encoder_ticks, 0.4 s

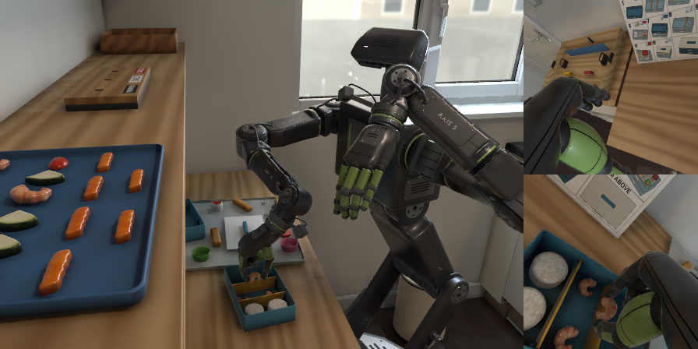R joints 85 -1 -101 90 48 -89 106, 475 87 63, 0 -1 -100, 98 -19 0, 16, tips 15 24 125, 16 66 126, 6 44 70, -10 40 62, -21 40 56. L joints 111 70 -64 122 83 -116 69, 376 335 374, -1 1 -100, -90 -43 0, 96, tips 15 12 123, 21 -106 124, 4 -106 125, -13 -107 122, -28 -104 102. Torso joints 452. Base. Camera 848 926 740, -39 -83 -40, -91 42 0
3011,2042,897,3073,2597,1037,3259,16,15,24,125,16,66,126,6,44,70,-10,40,62,-21,40,56,3307,2839,1325,3435,2992,729,2828,96,15,12,123,21,-106,124,4,-106,125,-13,-107,122,-28,-104,102,452,0,0,2048

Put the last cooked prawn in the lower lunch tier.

3031,2043,922,3080,2618,1013,3248,0,17,28,124,16,61,124,6,44,70,-10,40,62,-21,40,55,3307,2839,1325,3435,2992,729,2828,96,15,12,123,21,-106,124,4,-106,125,-13,-107,122,-28,-104,102,452,0,0,2048
